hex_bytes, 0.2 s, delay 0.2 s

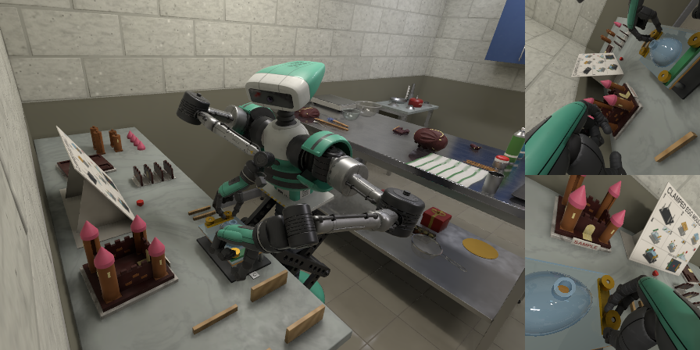R -72 570 837, -1 100 1, -99 -1 -10, 19, tips 10 31 123, 24 63 124, 3 67 125, -10 42 56, -22 41 51. L -46 471 488, -40 91 -13, 62 16 -77, 16, tips 17 -26 107, 17 -69 108, 6 -44 74, -10 -40 66, -21 -39 60. Base. Camera 658, 3 45 89, 100 -7 0

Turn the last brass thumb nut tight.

800800800800800800ED578767D8A781B8B48347DF8E885B7FF7F47FA800800800800800800800800800D69800800800800800800800800800800800800800800800800800800
